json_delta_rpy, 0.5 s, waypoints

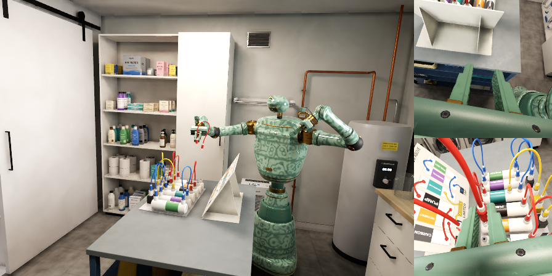R 683 -230 328, 67 54 -50, 63 -78 0, 13. L 411 287 416, 42 -62 -67, -86 -51 -7, 29. Base. Camera 1842 1010 642, -70 -69 -17, -71 70 4

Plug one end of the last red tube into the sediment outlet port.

{"right": {"position": {"x": -0.2, "y": 0.2, "z": 0.1}, "grip": 0.00}, "left": {"position": {"x": -0.2, "y": 0.1, "z": 0.0}}, "base": {"forward": 0.1, "left": -9.0, "turn_left": 1.6}}
